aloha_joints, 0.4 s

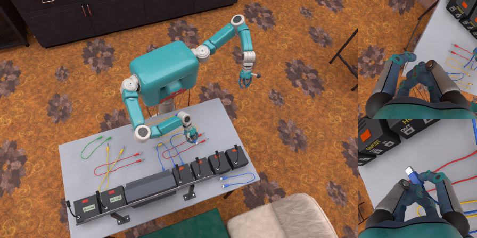R joints 77 31 -81 110 -134 80 89, 463 -37 99, 51 10 -85, -84 -15 -52, 0, tips 0 17 97, 12 0 121, 0 -16 73, -12 0 122. L joints 82 118 -72 129 -70 63 6, 361 415 293, 38 -17 -91, 82 -38 42, 0, tips 0 -16 97, 12 0 123, 0 16 73, -12 0 123. Torso joints 497. Base. Camera 960 -478 1659, -39 25 -88, 51 86 1
[1.426, 2.053, -1.250, 2.250, -1.229, 1.105, 0.101, 0.00, 0.000, -0.016, 0.097, 0.012, 0.000, 0.123, 0.000, 0.016, 0.073, -0.012, 0.000, 0.123, 1.337, 0.546, -1.417, 1.916, -2.339, 1.395, 1.552, 0.00, 0.000, 0.017, 0.097, 0.012, 0.000, 0.121, 0.000, -0.016, 0.073, -0.012, 0.000, 0.122, 0.497, 0.000, 0.000, 0.000]

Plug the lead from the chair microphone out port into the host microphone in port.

[1.426, 2.054, -1.250, 2.251, -1.229, 1.105, 0.102, 0.00, 0.000, -0.024, 0.084, 0.012, 0.000, 0.123, 0.000, 0.017, 0.078, -0.012, 0.000, 0.123, 1.246, 0.530, -1.431, 1.769, -2.422, 1.481, 1.768, 0.00, 0.000, 0.023, 0.085, -0.001, 0.000, 0.115, 0.000, -0.017, 0.078, 0.002, 0.000, 0.115, 0.497, 0.000, 0.000, 0.000]
